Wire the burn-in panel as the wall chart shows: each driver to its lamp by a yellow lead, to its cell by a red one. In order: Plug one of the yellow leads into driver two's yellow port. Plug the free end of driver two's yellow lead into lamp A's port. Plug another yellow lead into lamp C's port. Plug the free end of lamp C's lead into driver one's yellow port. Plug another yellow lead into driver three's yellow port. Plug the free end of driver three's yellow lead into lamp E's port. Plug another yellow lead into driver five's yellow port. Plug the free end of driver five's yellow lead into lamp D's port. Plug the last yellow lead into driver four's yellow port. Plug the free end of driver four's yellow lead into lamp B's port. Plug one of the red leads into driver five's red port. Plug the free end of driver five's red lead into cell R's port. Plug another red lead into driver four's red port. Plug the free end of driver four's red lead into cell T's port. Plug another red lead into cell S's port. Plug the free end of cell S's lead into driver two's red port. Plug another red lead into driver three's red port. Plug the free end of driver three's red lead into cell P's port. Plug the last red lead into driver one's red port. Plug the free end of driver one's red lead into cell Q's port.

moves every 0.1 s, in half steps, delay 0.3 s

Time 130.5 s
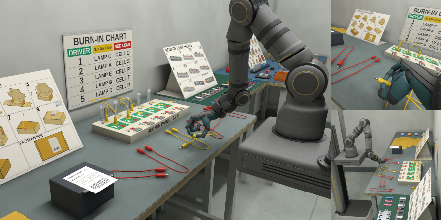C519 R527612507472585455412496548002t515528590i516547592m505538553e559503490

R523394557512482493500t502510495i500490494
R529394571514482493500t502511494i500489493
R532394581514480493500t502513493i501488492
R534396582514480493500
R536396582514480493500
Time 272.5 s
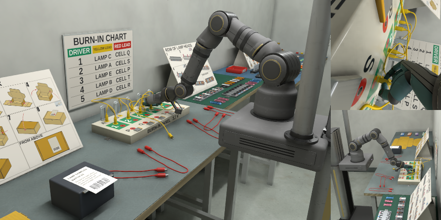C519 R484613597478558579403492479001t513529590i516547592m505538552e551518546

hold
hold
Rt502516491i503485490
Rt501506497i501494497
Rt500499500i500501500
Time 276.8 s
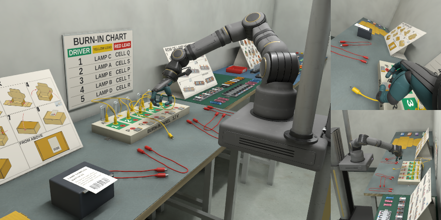C519 R500600544514594469410500457012t514522591i514557591m505537562e585521564

R504546498
R500528500
R500512500
hold
hold
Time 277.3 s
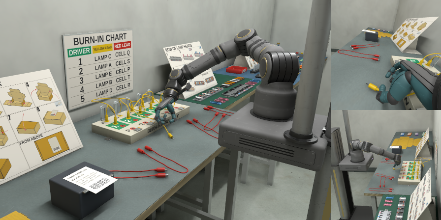C519 R504614539526584453412500453012t514522591i514557591m505537562e581536569

hold
R506508492
R511516481
R517526475
R515530475e508514504
R511530481e506518504
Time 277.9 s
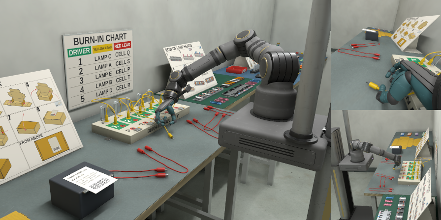C519 R504616539526584453412500453012t514522591i514557591m505537562e580537569

R507530488
R504528496
R502526498
R500520500
R500512500
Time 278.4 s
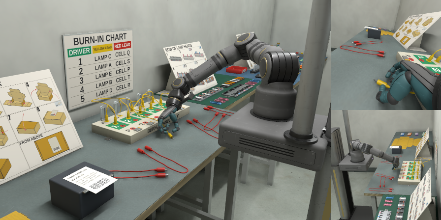C519 R507622535526584453412500453012t514522591i514557591m505537562e582540569

R500506500
hold
Ri500499500
hold
hold
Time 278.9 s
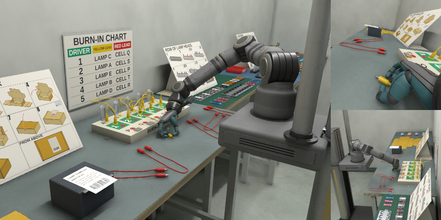C519 R507626534526584453412500453012t514522590i514557591m505537562e581543569

R500500500t500505500i500496500
R500498500
R500496500i500496500
R500496500500502502500i501496500
R500498500i500496500
Rt500501500i500496500
R500500500500500500500t500502500i500495500
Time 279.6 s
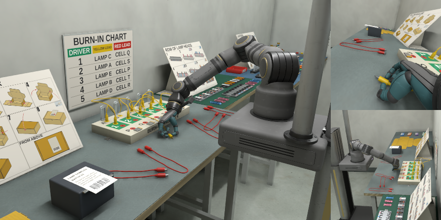C519 R507625534526584453412501453006t514526590i515552591m505537562e581542569

Rt500498500i500499500
Rt501506496i501494496m500500499
Rt502514492i503488491m500500497
R500494500t503519489i504484488
R500490500m500500497
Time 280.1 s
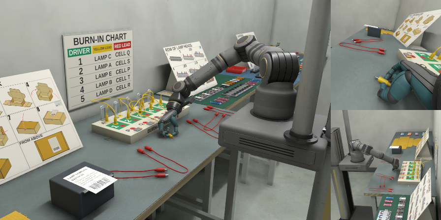C519 R507625534525585453411500454004t514526591i515549592m505537562e581542570

R500478500t503519490i504483489m500500497
R500470502
R500462502t502515492i503486491m500500497
R500460500t501510495i502489494
R500462500i502490494m500500498
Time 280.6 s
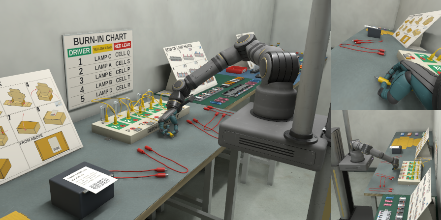C519 R507623534525585453411500454001t515529590i515548591m505537558e582541569

R500468500m500500498
R500476500m500500498
R500484500
hold
Rt502510495m500501499
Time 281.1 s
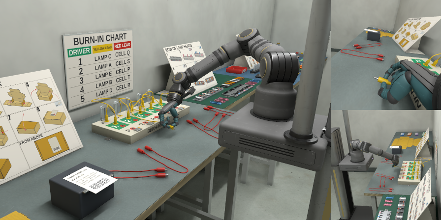C519 R507616534525585453411500454001t514529590i517548592m506537555e583536569

Ri501489493
hold
Rt502513493i502487492
hold
R500496500
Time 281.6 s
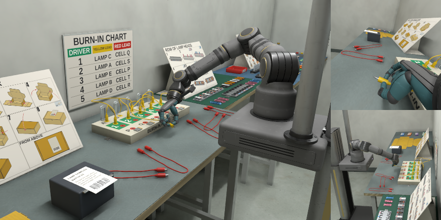C519 R507614534525585453411500454002t515529590i515548592m505538553e584535569

R498486502504500502500t502512494i503488493
R496472502510498506500
R488446507521496511500t502511495
R479424511531496517500
R461404522537494520500
R447398529539494524500
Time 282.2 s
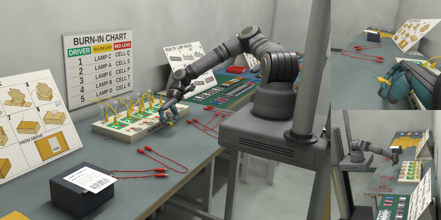C519 R507612535524586455411500453002t515529590i515548592m505538553e584533568

R436404537539494524500
R428418542539494526500
R424444546539494526500
R422468548539494528500
R422488548539494528500t502513493i503487492
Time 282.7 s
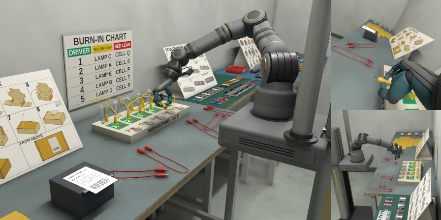C519 R498594540512597479413500450002t515529590i515547592m505538553e585517562

R422496548539494528500
R424500548539494528500
R424502548540494530500
R424502548540494530500
R424504550538494532500
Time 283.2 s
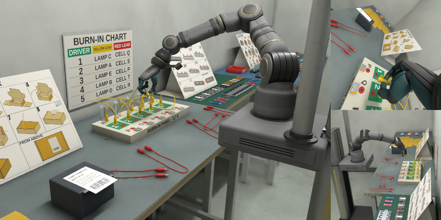C519 R481587551492599508416498446002t515529590i515547592m505538553e578513558

R424506548538494532500
R428514548538494532500
R436530541538492532500
R448548533536492532500
R463568524536492532500
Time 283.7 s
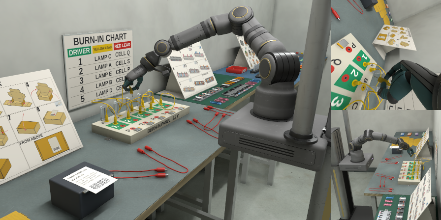C519 R463587562470589534420496441002t515529590i515547592m505538553e569516557

R479578515532494532500
R492576508527494525500
R500566504519496519500e463522486
R502548502e473518489
R502532500e484514495
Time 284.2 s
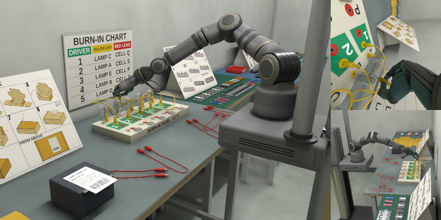C519 R452596569449568553424494435002t515529590i515547592m505538553e560522556

Re494508498
hold
hold
hold
R502504500506500494500
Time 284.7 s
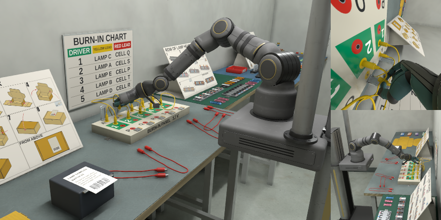C519 R451606570442559557426493433002t515529590i515547592m505538553e555526554

R502508500509500490500
R500512500511500489500
R500512500508500492500
R500514502
R502516500502500496500
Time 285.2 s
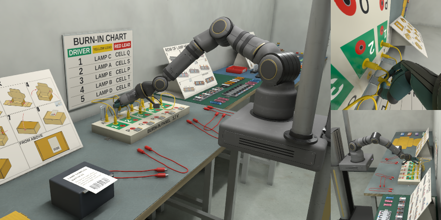C519 R452607570445559559426498433002t515529590i515547592m505538553e554525553

R502516500
R502514500
R502510502
R504510500
R504510500
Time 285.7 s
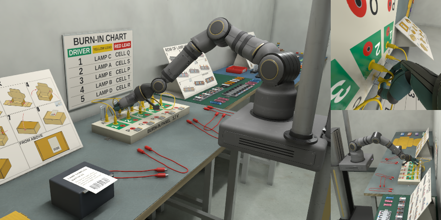C519 R452610570446559560426502433002t515529590i515547592m505538553e551526551

R506510498
R504510500500500500500
hold
hold
hold
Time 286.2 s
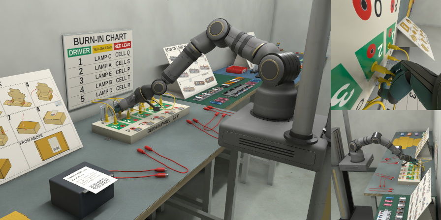C519 R452611570446559561426502433002t515529590i515547592m505538553e551527551

R504506500t502519489i504482487
R504510500t503520488
R504512500i504481486
R502514502
R502514502
R502514502t504520488
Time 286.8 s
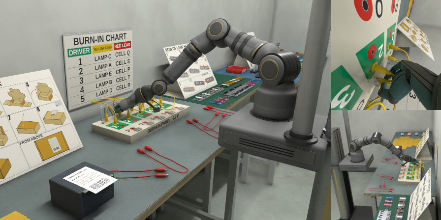C519 R452612569446558561426502433001t514529590i515547592m505538553e551527551

R502514502
hold
hold
hold
R504516504
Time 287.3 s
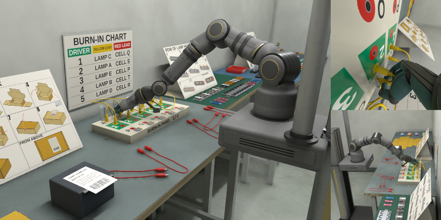C519 R452612569446558561426502433001t513529590i516547592m505538553e550527551

R504518504
R504520506
R502522506
R504524506
R502522506
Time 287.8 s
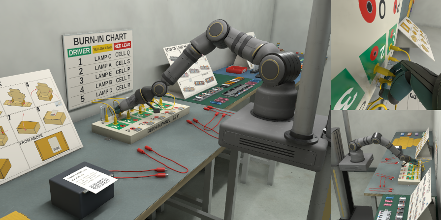C519 R452613569446558561426501433001t512529590i516548592m505538553e550527551

hold
R502518506
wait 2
R502510504
R502504502
R502500502
R502496502
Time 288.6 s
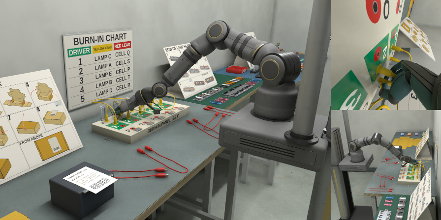C519 R452614569446558561426501433001t512529590i515548592m505538553e550529551

R502496502
hold
Rt504520487
Ri504480484
hold
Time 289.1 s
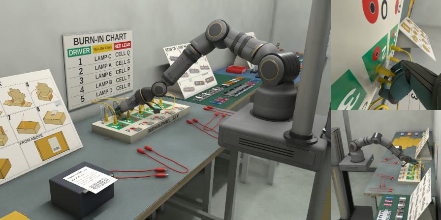C519 R452613569446559560426502433001t513529590i516548593m505538553e550528551

Ri504480485
Rt503514492i503486490m500499502
Rt501503498i500498496m500500505
R502498500t501494501i499507499m500499509
Rt500493500i499509499
Rt500492501i499509500
